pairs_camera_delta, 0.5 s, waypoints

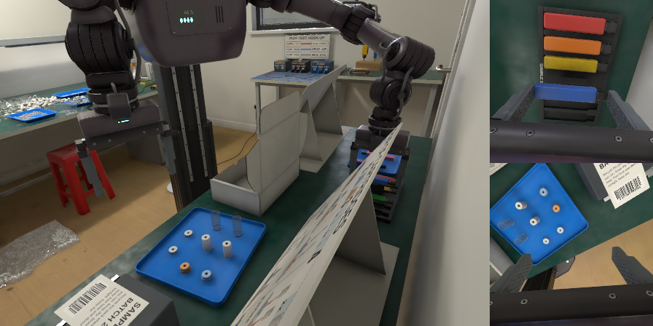R -186 24 477, 6 89 46, -84 29 -45, 110. L 330 32 705, 4 91 42, 82 21 -53, 99. Base. Camera 1232, -6 -89 -46

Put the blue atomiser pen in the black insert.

R: position x=-1 y=+0 z=+0 rotation rx=+0.0 ry=+0.0 rz=-0.1 | L: position x=-24 y=+41 z=-31 rotation rx=-0.7 ry=+0.4 rz=-0.1 grip=-8
